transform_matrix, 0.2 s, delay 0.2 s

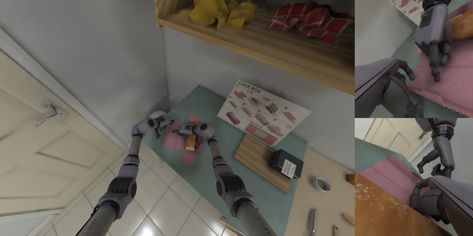R 603 -31 -7, 19 19 -96, 29 92 24, 0, tips 32 78 94, 27 112 120, 5 40 64, -11 37 59, -27 36 55. L 644 77 35, 19 0 -98, -63 76 -12, 33, tips 15 -14 112, 24 -79 112, 5 -44 74, -11 -40 66, -27 -38 60. Base. Head 0 57. Camera 230 0 787, 54 0 -84, 0 -100 0
right matrix: -0.937 0.293 0.188 0.603 0.328 0.924 0.195 -0.031 -0.117 0.244 -0.963 -0.007; gripper: 0.000; thumb: 0.032 0.078 0.094; index: 0.027 0.112 0.120; middle: 0.005 0.040 0.064; ring: -0.011 0.037 0.059; little: -0.027 0.036 0.055
left matrix: -0.750 -0.635 0.187 0.644 -0.647 0.763 -0.005 0.077 -0.139 -0.124 -0.982 0.035; gripper: 0.033; thumb: 0.015 -0.014 0.112; index: 0.024 -0.079 0.112; middle: 0.005 -0.044 0.074; ring: -0.011 -0.040 0.066; little: -0.027 -0.038 0.060
base: 0.000 0.000 0.000
head: -0.001 0.999

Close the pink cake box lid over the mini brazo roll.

right matrix: -0.939 0.295 0.173 0.599 0.322 0.934 0.154 -0.033 -0.117 0.201 -0.973 -0.013; thumb: 0.033 0.078 0.095; index: 0.025 0.091 0.125; middle: 0.005 0.040 0.065
left matrix: -0.750 -0.635 0.185 0.643 -0.647 0.763 -0.004 0.078 -0.139 -0.123 -0.983 0.037; gripper: 0.035; thumb: 0.015 -0.012 0.113; index: 0.024 -0.080 0.114
head: -0.002 1.001
